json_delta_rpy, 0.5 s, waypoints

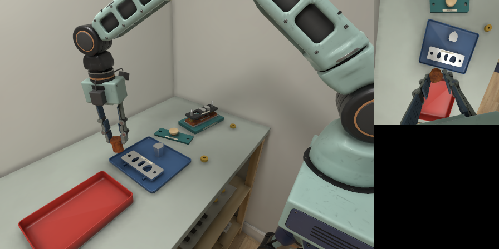R 588 183 153, -2 -2 -100, -88 -47 2, 38. Base. Camera 98 471 514, 51 -68 -52, -80 -61 1

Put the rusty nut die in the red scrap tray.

{"arm": {"position": {"x": 5.6, "y": 117.1, "z": -13.3}, "rotation": {"roll": 0.2, "pitch": -0.4, "yaw": 11.5}, "grip": 0.23}, "base": {"forward": 0.2, "left": 0.0, "turn_left": 0.0}}
